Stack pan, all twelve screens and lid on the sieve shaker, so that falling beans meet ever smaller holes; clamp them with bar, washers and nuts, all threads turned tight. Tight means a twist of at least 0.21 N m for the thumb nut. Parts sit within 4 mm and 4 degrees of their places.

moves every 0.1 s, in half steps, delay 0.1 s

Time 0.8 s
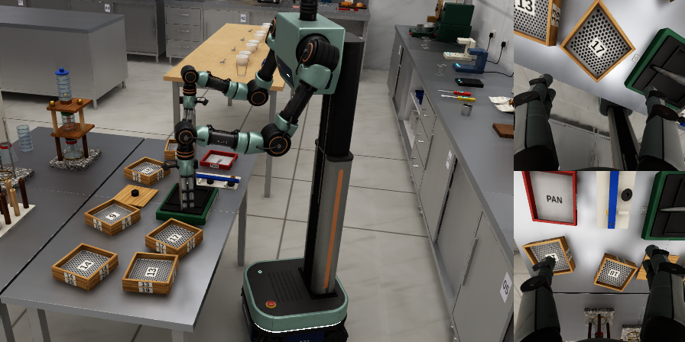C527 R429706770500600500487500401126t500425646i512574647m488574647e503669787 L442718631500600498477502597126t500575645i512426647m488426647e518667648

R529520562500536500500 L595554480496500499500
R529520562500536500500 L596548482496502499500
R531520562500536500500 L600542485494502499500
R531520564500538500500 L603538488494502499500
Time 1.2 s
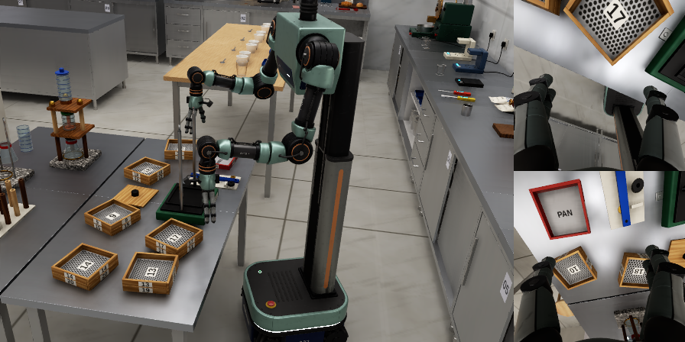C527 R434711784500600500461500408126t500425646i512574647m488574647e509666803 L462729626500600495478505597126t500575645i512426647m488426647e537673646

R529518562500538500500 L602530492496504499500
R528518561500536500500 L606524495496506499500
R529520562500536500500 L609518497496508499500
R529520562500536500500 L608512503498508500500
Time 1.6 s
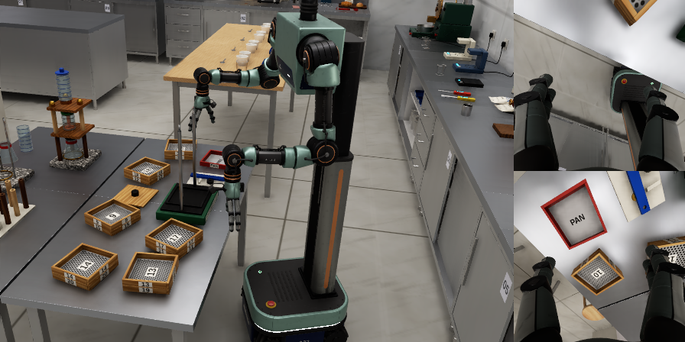C527 R440715797500600500438500422126t500425646i512574647m488574647e516659818 L484735625500600491481509598126t500575645i512426647m488426647e559674644

R530520560500536500500 L607504507500510500500
R530518560500536500500 L608496511500512500500
R528518561500536502500 L607488517500512498500
R528520561500536502500 L605482523502512498500
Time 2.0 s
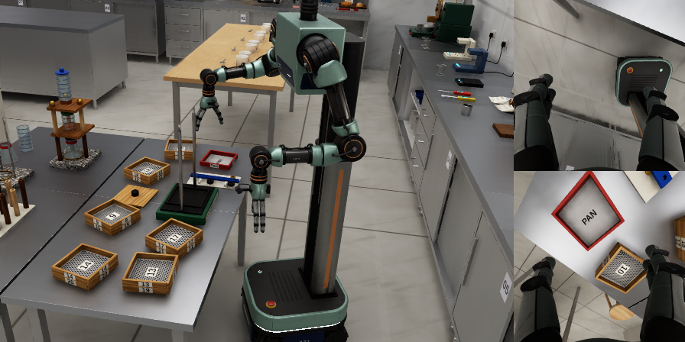C527 R446720810500600500419500441126t500425646i512574647m488574647e521648831 L507736627500600491489509599126t500575645i512426647m488426647e583668642

R529520562500538500500 L602474531504514499500
R530518560500536500500 L595468533506516499500
R528518561500536500500 L590464538508514500500
R528520561500536500500 L583460541509514498500
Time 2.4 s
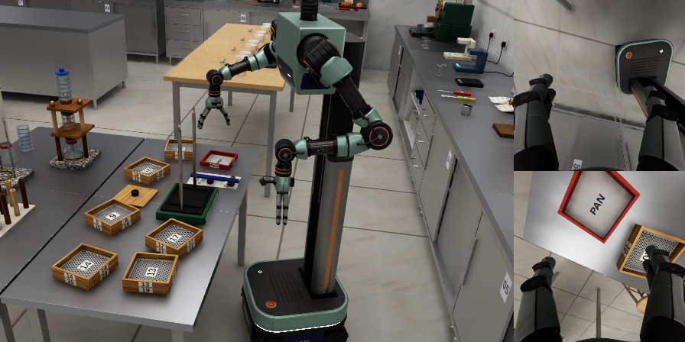C527 R452724823500600500406500465126t500425646i512574647m488574647e523636840 L528730634499600494499506600126t500575645i512426647m488426647e603655639

R528520559500536500500 L566464537509512498500
R529520562500536500500 L547470529509508498500
R528520561500536500500 L527482516506504499500
R528520561502536500500
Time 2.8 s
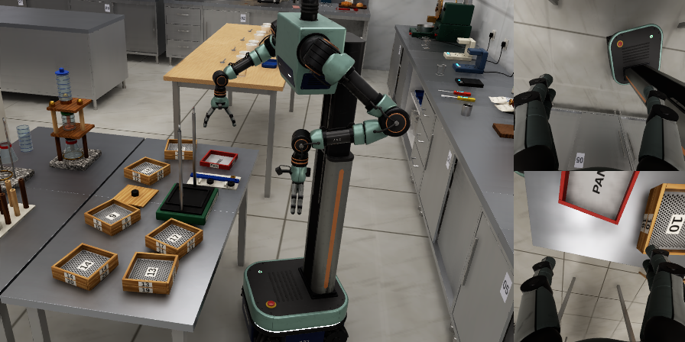C527 R458729837500600499400500491126t500425646i512574647m488574647e524627844 L540723641500600500507500600126t500575645i512426647m488426647e615641636

R528520559502536500500
R528518559500536500500 L500500498
R528518559500536500500
R529520564500538500500
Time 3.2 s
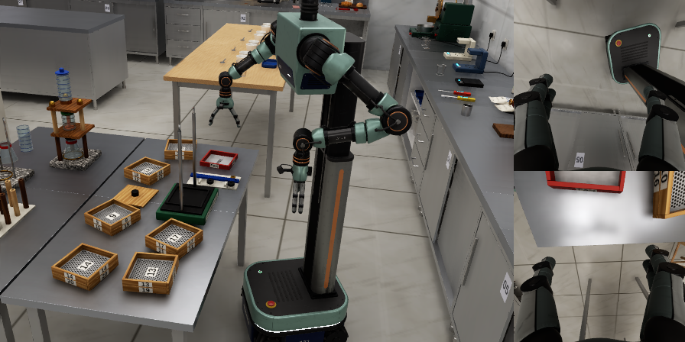C527 R463733850499600500402500518126t500425646i512574647m488574647e524624846 L541723642500600500507500600126t500575645i512426647m488426647e616639635

R528520559500536500500
R526520559500536500500
R523518552500532500500
R520512541502524500500
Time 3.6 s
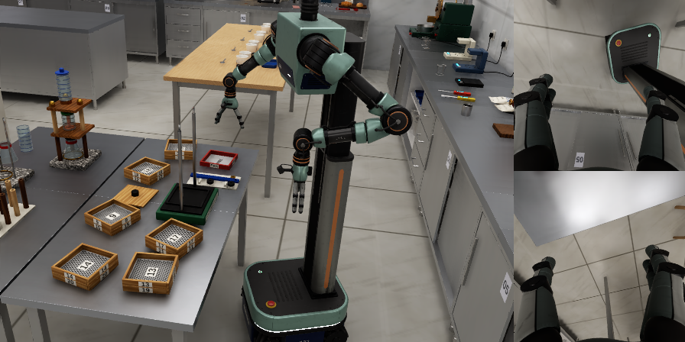C527 R469738863500600499410500544126t500425646i512574647m488574647e526626845 L541723642500600500507500600126t500575645i512426647m488426647e616639635

R513506523502516498500
R505502507
R500498500
hold
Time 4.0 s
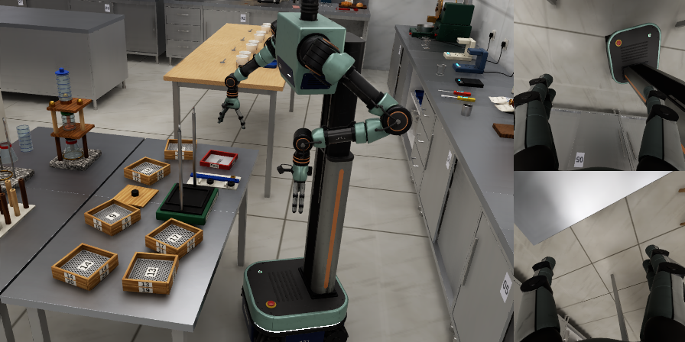C527 R471740867500600500415500552126t500425646i512574647m488574647e526629844 L541723642500600500507500600126t500575645i512426647m488426647e616639635

hold
hold
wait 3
R500496498 L501500496
hold
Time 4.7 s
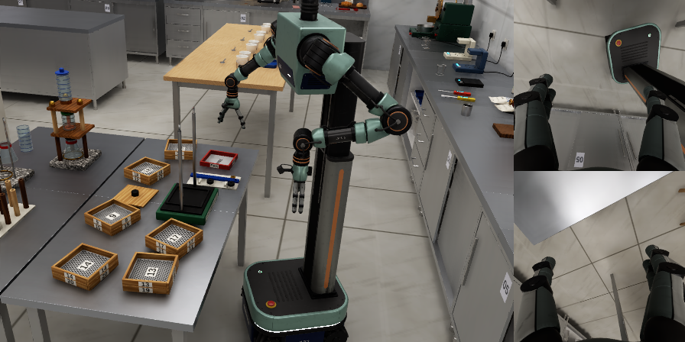C527 R471740867500600500415500552126t500425646i512574647m488574647e526629844 L541723642500600500507500600126t500575645i512426647m488426647e616639635

hold
hold
B499504504
B495515515
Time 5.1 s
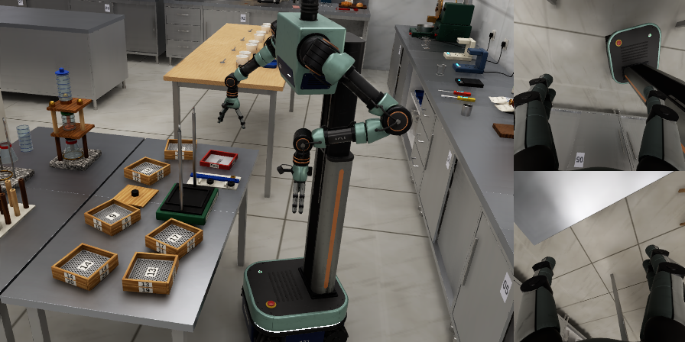C527 R471739867500600500415500552126t500425646i512574647m488574647e526628844 L541723641500600500507500600126t500575645i512426647m488426647e616639634

B490529529
B485543542
B482552551
B480556556
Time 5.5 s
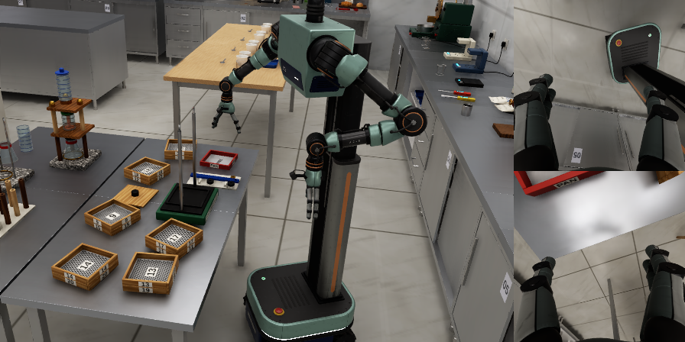C527 R464740847500600500410501544126t500425646i512574647m488574647e522628832 L555723629500600500498500600126t500575645i512426647m488426647e628638628

B479556556
B481550550
L498496508498500500500 B485541541
B490528530
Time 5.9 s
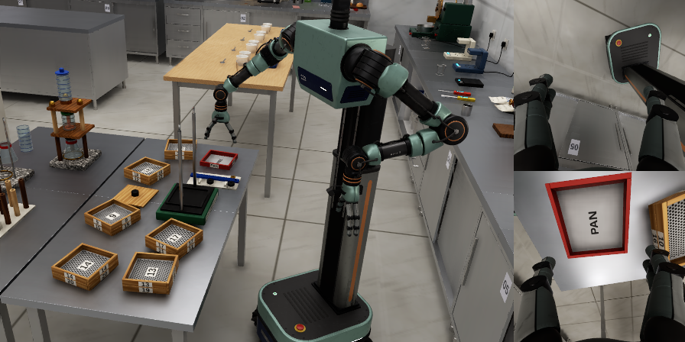C527 R460738810500600501404500529126t500425646i512574647m488574647e518628804 L583723608499600501482499598126t500575645i512426647m488426647e654639621

R495506505498500500500 L494496507 B495514516
hold
hold
hold
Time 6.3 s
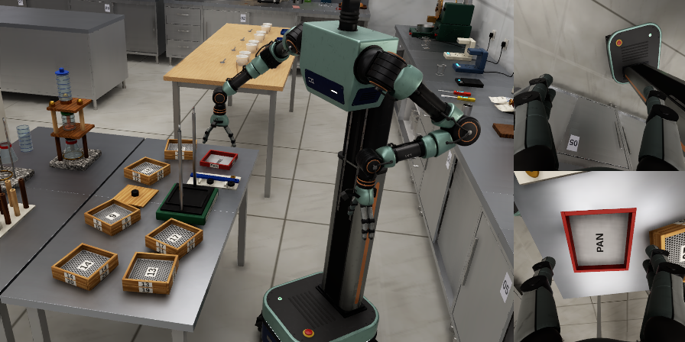C527 R459739801500600500403500525126t500425646i512574647m488574647e518628795 L590723605500600500478500598126t500575645i512426647m488426647e664639621

hold
hold
hold
R502502498e500506500 L503506497e500506502
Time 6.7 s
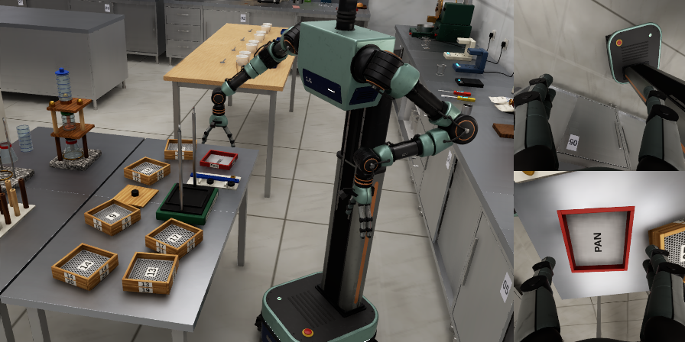C527 R458739801500600500403500525126t500425646i512574647m488574647e517628795 L590723605500600500478500598126t500575645i512426647m488426647e663639621

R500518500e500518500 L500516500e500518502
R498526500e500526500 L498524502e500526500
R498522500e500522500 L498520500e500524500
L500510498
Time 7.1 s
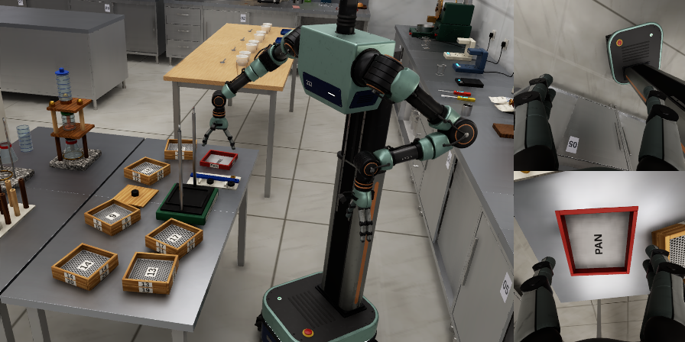C527 R458743801500600500403500525126t500425646i512574647m488574647e518631795 L590726605500600500478500598126t500575645i512426647m488426647e663642621

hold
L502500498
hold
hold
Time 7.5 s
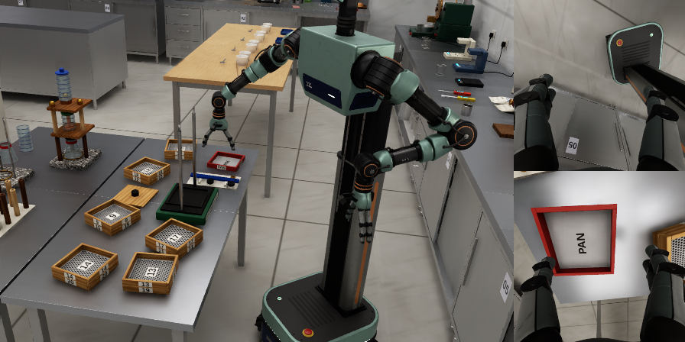C527 R458744801500600500403500525126t500425646i512574647m488574647e517633795 L590727605500600500478500598126t500575645i512426647m488426647e663644621

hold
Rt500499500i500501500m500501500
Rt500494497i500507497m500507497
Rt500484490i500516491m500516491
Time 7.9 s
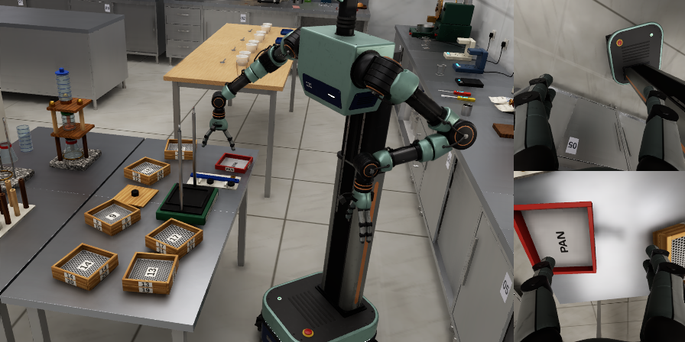C527 R458744802500600500403500525126t500424645i512575647m488575647e517633795 L590727605500600500478500598126t500575645i512426647m488426647e663644621

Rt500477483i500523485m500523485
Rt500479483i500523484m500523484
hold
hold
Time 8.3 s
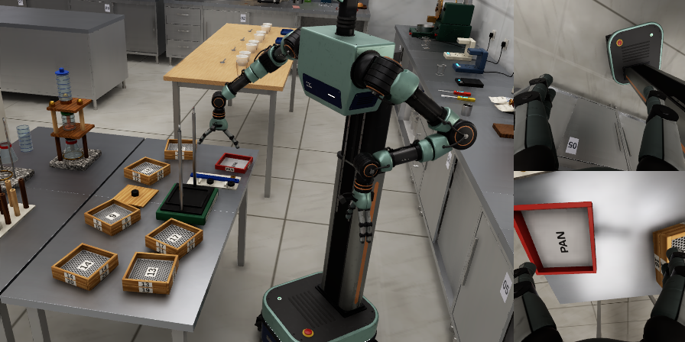C527 R458744801500600500403500525126t500402629i512598632m488598632e517633795 L590727605500600500478500598126t500575645i512426647m488426647e663644621

hold
hold
R518506492t500506505i500493504m500493504
R536518485t500503502i500499501m500499501
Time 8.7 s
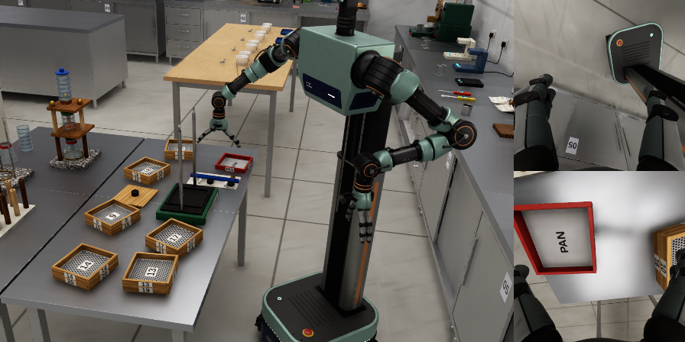C527 R458744801500600500403500525126t500398626i512602629m488602629e517633795 L590727605500600500478500598126t500575645i512426647m488426647e663644621

R555528481t500506505i500495504m500495504
R566534478t500502502i500496502m500496502
R569536476t500504504
R562536477i500496502m500496502
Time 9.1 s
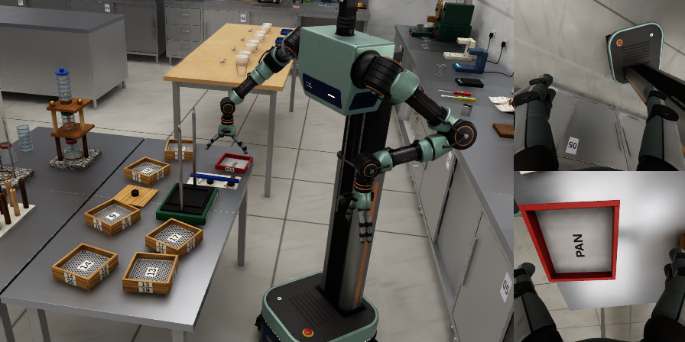C527 R470751797500600500403500525126t500404631i512596633m488596633e523633796 L590727605500600500478500598126t500575645i512426647m488426647e663644621

R545538483t500504504i500496503m500496503
R523540491t500508505i500493504m500493504
R509540496t500502502i500497502m500497502
R503538497t500509505i500493504m500493504
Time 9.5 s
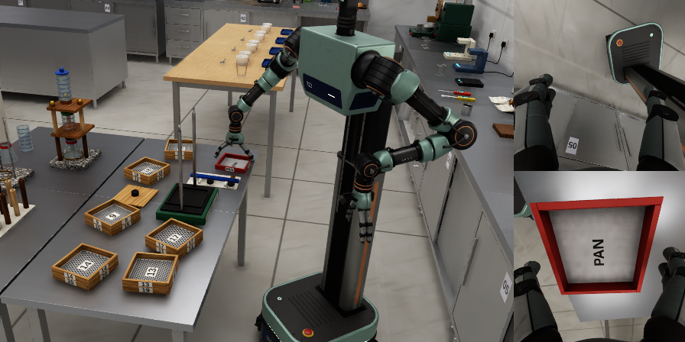C527 R478759795500600500403500525126t500410635i512590636m488590636e530639795 L590727605500600500478500598126t500575645i512426647m488426647e663644621

R500522498t500498499i500501499m500501499
R500506498
hold
hold
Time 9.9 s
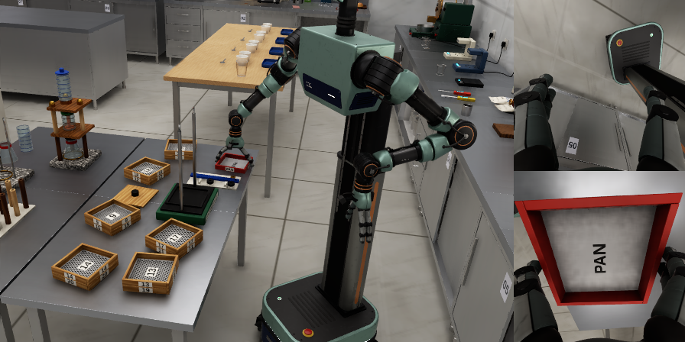C527 R479764794500600500403500525126t500410636i512589636m488589636e531645791 L590727605500600500478500598126t500575645i512426647m488426647e663644621

hold
hold
R498498500
R498498502
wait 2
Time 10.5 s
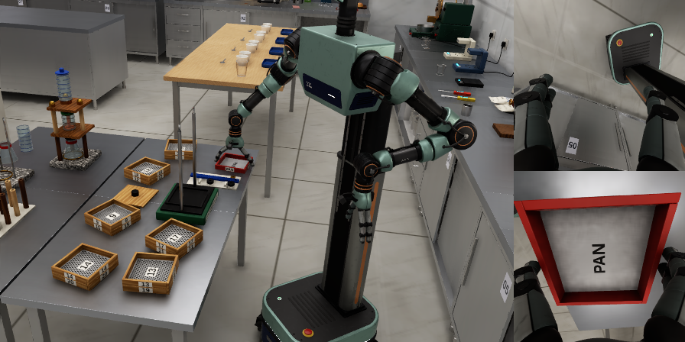C527 R478763795500600500403500525126t500409635i512590636m488590636e531645791 L590727605500600500478500598126t500575645i512426647m488426647e663644621

hold
Rt500505504i500496503m500496503
hold
Rt500506504i500496503m500496503
Rt500506504i500496503m500496503
Rt500501501i500496503m500496503
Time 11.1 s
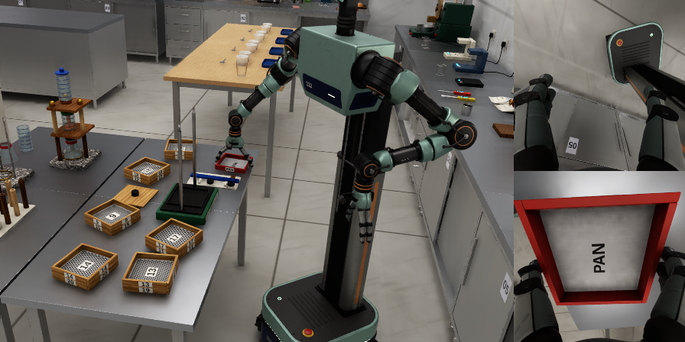C527 R478763795500600500403500525126t500413638i512587638m488587638e531645791 L590727605500600500478500598126t500575645i512426647m488426647e663644621

Ri500496503m500496503
Rt500506503i500497501m500497501
Rt500519508i500489505m500489505
Rt500531510i500481507m500481507
Rt500533510i500477508m500478508
R500488498i500476508m500477508
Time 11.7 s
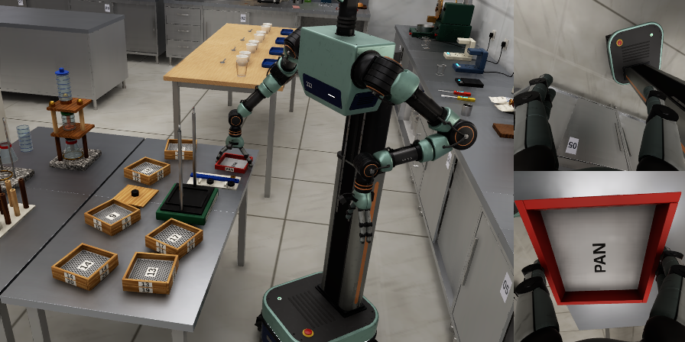C527 R478763795500600500403500525126t500418641i512584640m488584640e531645791 L590727605500600500478500598126t500575645i512426647m488426647e663644621

R498466498m500476509
R498450483
R497448458
R495458427500498500500
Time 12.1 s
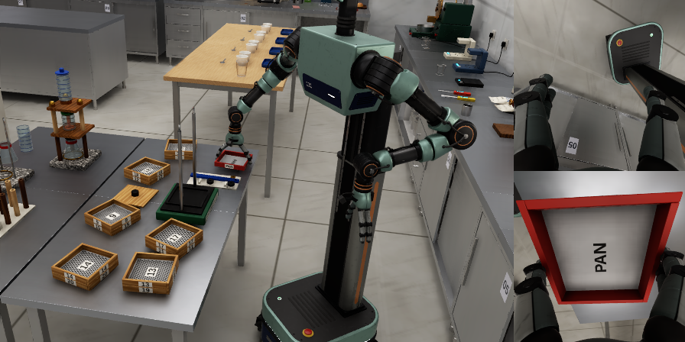C527 R478758794500600500403500525126t500419641i512584640m488584640e530639795 L590727605500600500478500598126t500575645i512426647m488426647e663644621

R490470404500496500500
R489478393
R486480386500496500500
R487480382500496500500
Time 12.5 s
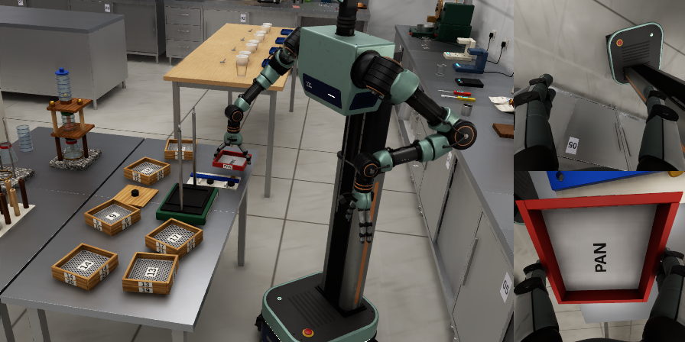C527 R476751776500600500403500524126t500419641i512584640m488584640e529637796 L590727605500600500478500598126t500575645i512426647m488426647e663644621

R488480385500496500500
R490480387500496500500
R490482387498496500500
R488482387498496500500
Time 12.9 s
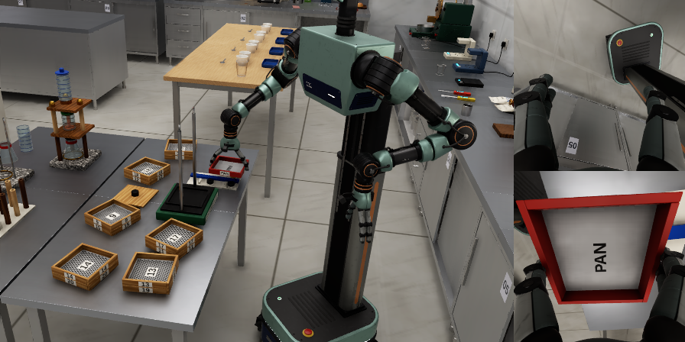C527 R474748752500600500402500521126t500419641i512584640m488584640e533650787 L590727605500600500478500598126t500575645i512426647m488426647e663644621

R488482387500496500500
R488482387t500528509i500475509
R488484387500498500500
R488486385
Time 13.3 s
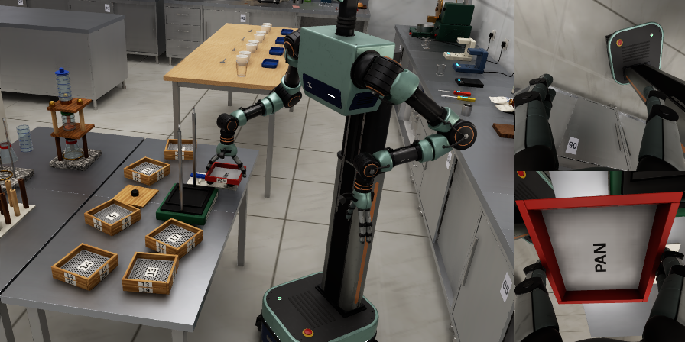C527 R471744728500600500402500518126t500419641i512584640m488584640e536667769 L590727605500600500478500598126t500575645i512426647m488426647e663644621

R490490387500498500500
R487490391
R482492394500498500500
R468494413
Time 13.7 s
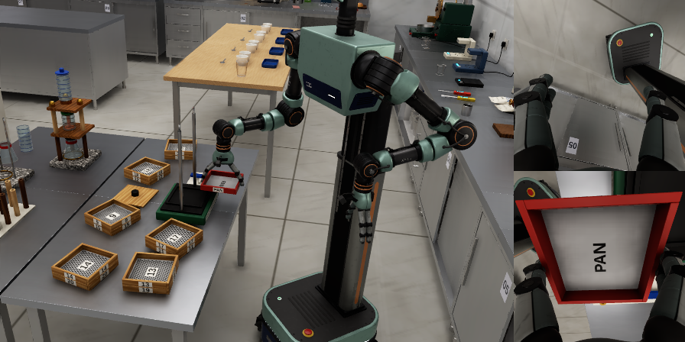C527 R469742703500600500401500517126t500419641i512583640m488583640e537678743 L590727605500600500478500598126t500575645i512426647m488426647e663644621

R446496439
R428498474
R414498500
R409498513
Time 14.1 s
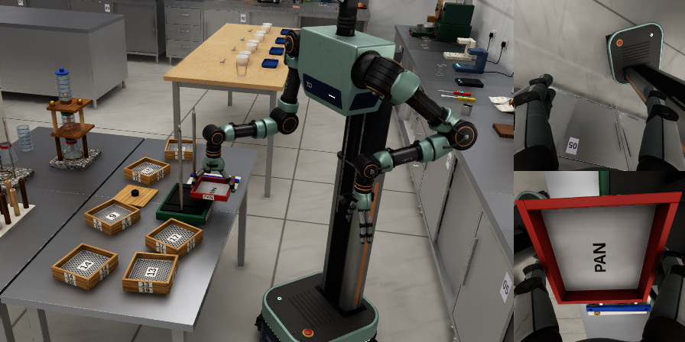C527 R458742690500600500401500516126t500418641i512583640m488583641e528679727 L590727605500600500478500598126t500575645i512426647m488426647e663644621

R408496517
R421496515
R436496513
R457496509
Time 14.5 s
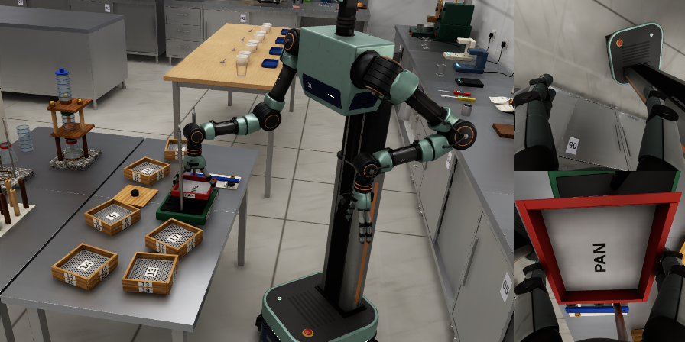C527 R439742692501600500401501516126t500418641i512583640m488583641e511674726 L590727605500600500478500598126t500575645i512426647m488426647e663644621

hold
R500496502
hold
R502496500
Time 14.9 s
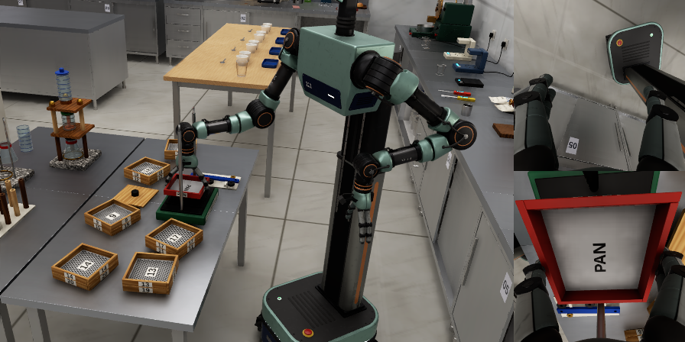C527 R434742693500600500401500516126t500418641i512583640m488583641e506672725 L590727605500600500478500598126t500575645i512426647m488426647e663644621

hold
hold
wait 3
R504498501
hold
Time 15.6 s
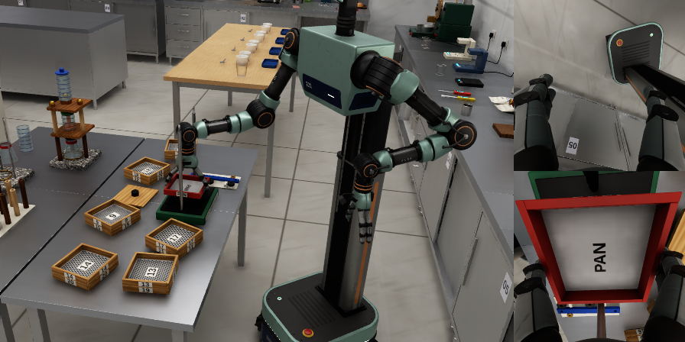C527 R434742693500600500401500516126t500418641i512583640m488583641e506672725 L590727605500600500478500598126t500575645i512426647m488426647e663644621

hold
hold
R503510503500498500500
R505522503
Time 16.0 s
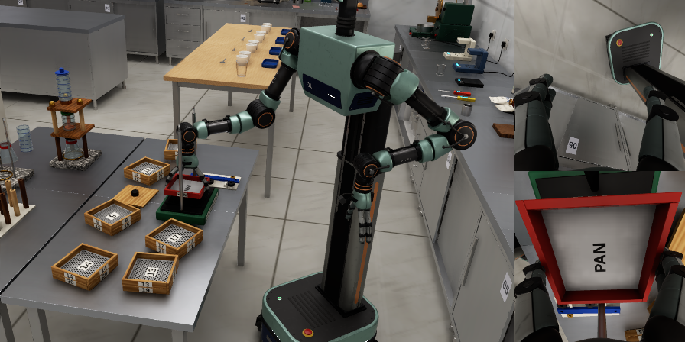C527 R434742693500600500401500516126t500418641i512583640m488583641e506672725 L590727605500600500478500598126t500575645i512426647m488426647e663644621

R506528501
R504524501
R502520500
R502516500
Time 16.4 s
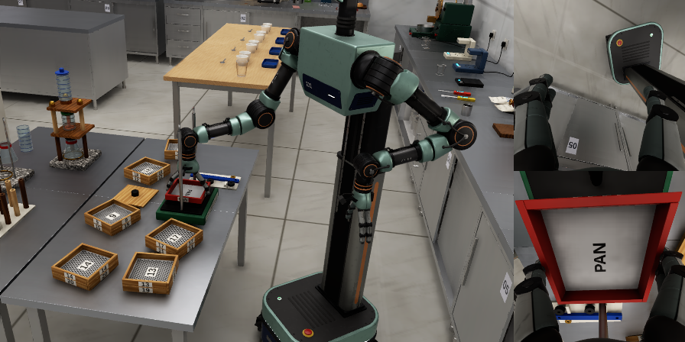C527 R435748694500600500401500516126t500418641i512583640m488583641e506672724 L590727605500600500478500598126t500575645i512426647m488426647e663644621

R502510500
R502508502
hold
hold
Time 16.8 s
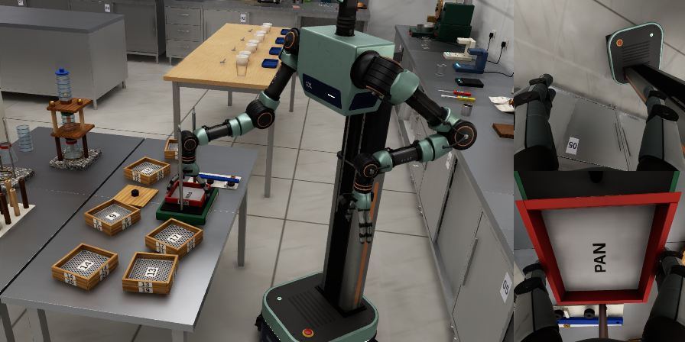C527 R435751694500600500401500516126t500418641i512583640m488583641e505672723 L590727605500600500478500598126t500575645i512426647m488426647e663644621

R502502502
Rt500528509i500475509
hold
hold
R500498500
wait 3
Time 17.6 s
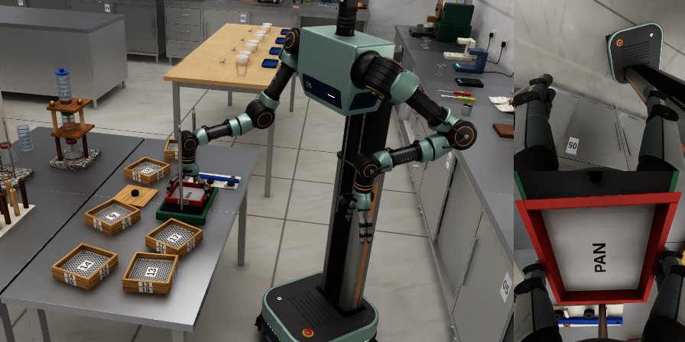C527 R434751694500600500401500516126t500418641i512583640m488583641e505672723 L590727605500600500478500598126t500575645i512426647m488426647e663644621

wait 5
Rt500514505i500487505m500488505
R502500502t500499500i500500501m500500501
R502502502t500499499i500502499m500502499
R503502503500498500500t500498499i500503498m500503498
Rt500498498i500503497m500503497
R502500502t500494495i500505496m500504496
Rt500493495i500506496m500505496
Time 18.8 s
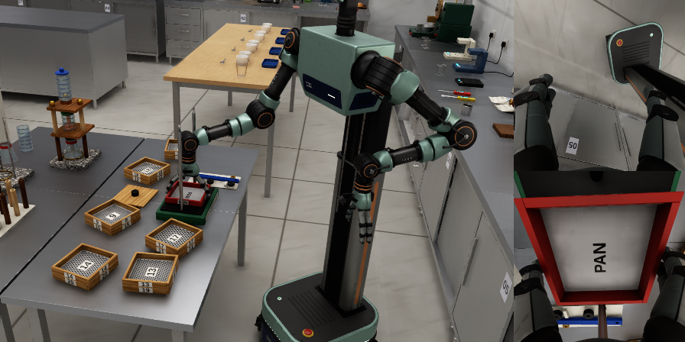C527 R435751694500600500401500515126t500415639i512587638m488587638e505672723 L590727605500600500478500598126t500575645i512426647m488426647e663644621

Rt500495497i500504498m500503498
Ri500501500m500501500
Ri500499501
R500496500
hold
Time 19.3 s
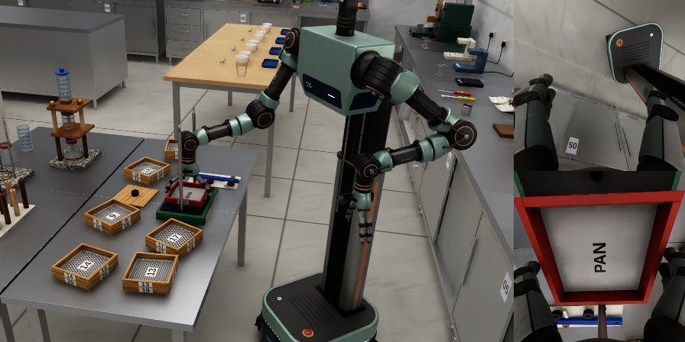C527 R435751694500600500401500515126t500408635i512591636m488590636e505672723 L590727605500600500478500598126t500575645i512426647m488426647e663644621

R502486500
R502466500
R508456500
R521456498
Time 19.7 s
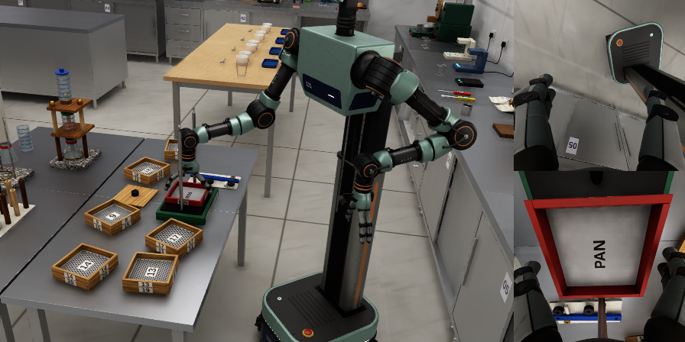C527 R434747694500600500401500515126t500409635i512591636m488590636e506672724 L590727605500600500478500598126t500575645i512426647m488426647e663644621

R542468495
R562482489
R579494487
R587498486
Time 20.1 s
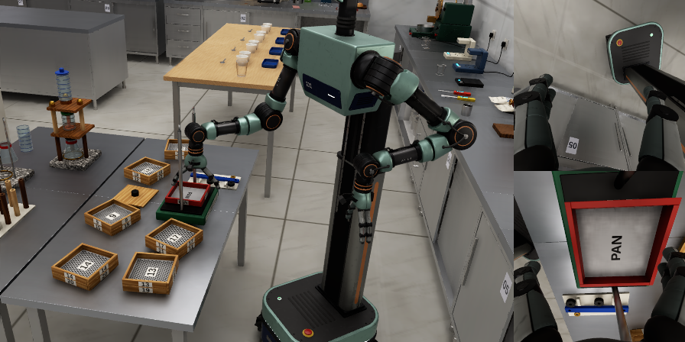C527 R444741692500600500401500515126t500409635i512591636m488590636e514675727 L590727605500600500478500598126t500575645i512426647m488426647e663644621

R590498491500502500500
R588496501
R577496521500504500500
R563498549500506498500
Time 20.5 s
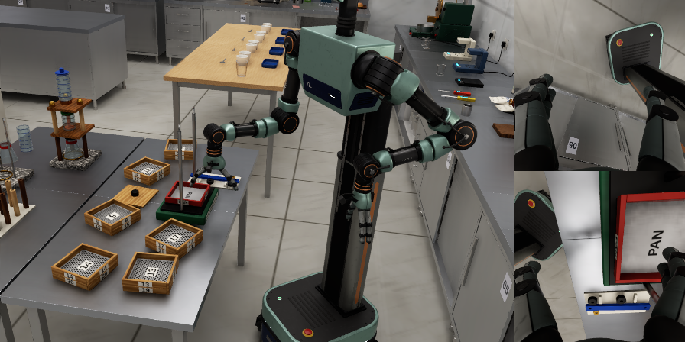C527 R463741691499600500401499516126t500409635i512591636m488590636e531679728 L590727605500600500478500598126t500575645i512426647m488426647e663644621

R544498577500510498500
R532498597500516500500
R520498605500522500500
R509496606498526500500
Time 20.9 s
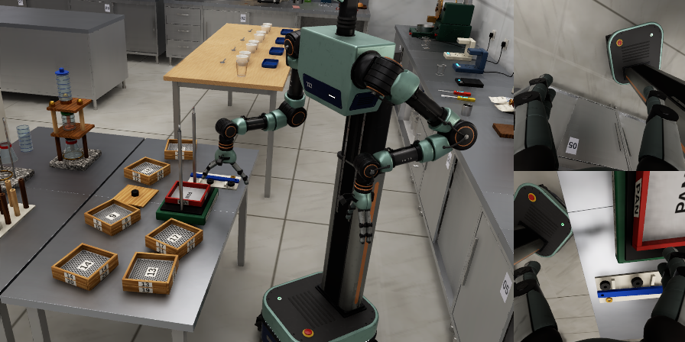C527 R472740708499600501403499525126t500409635i512591636m488590636e540677745 L590727605500600500478500598126t500575645i512426647m488426647e663644621

R503496607498530500500
R496496603500534500500
R489498596500536498500
R482496590500536498500
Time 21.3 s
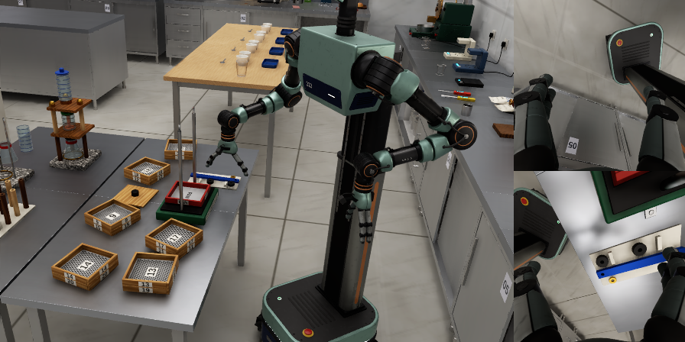C527 R472740730500600500411500546126t500409635i512591636m488590636e536665772 L590727605500600500478500598126t500575645i512426647m488426647e663644621

R476496589500538500500
R471496586500538500500
R466496583500536500500
R460496579500536500500
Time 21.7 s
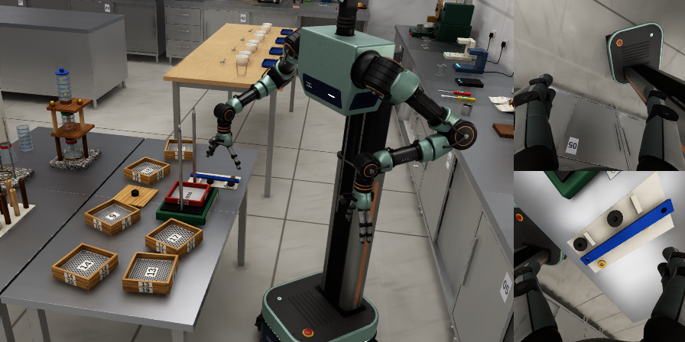C527 R467739749500600500428500569126t500409635i512591636m488590636e527649787 L590727605500600500478500598126t500575645i512426647m488426647e663644621

R457496576500536500500
R453496576502536502500
R449496573502536502500
R452496567500534500500
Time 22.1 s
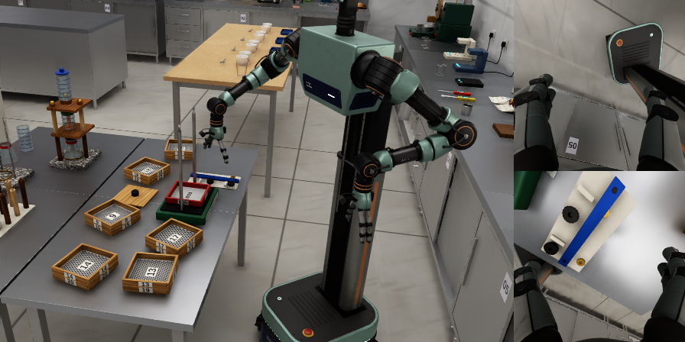C527 R457739765500600500448500586126t500409635i512591636m488590636e520639792 L590727605500600500478500598126t500575645i512426647m488426647e663644621

R458496560500530500500
R470498545502522500500
R482498527502514500500
R494498511
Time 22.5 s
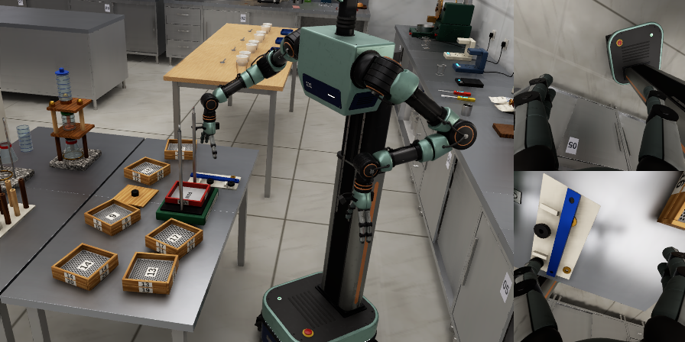C527 R449739777500600500466500594126t500409635i512591636m488590636e515639791 L590727605500600500478500598126t500575645i512426647m488426647e663644621

hold
hold
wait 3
R500498498
R501498496
